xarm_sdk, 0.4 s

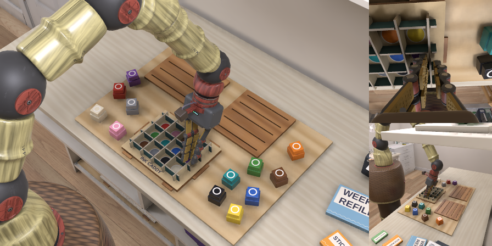R 418 -282 880, -29 19 -94, -54 -84 0, 10. Base. Camera -449 -526 2109, 61 18 -77, 20 -98 -7
arm.set_servo_cartesian([418.4, -282.0, 880.5, 179.9, 20.2, -32.9])
arm.set_gripper_position(64)
base.move(0.0, 0.0, 0.0)

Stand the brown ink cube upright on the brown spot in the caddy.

arm.set_servo_cartesian([417.0, -306.7, 929.2, 179.9, 17.7, -35.4])
arm.set_gripper_position(271)
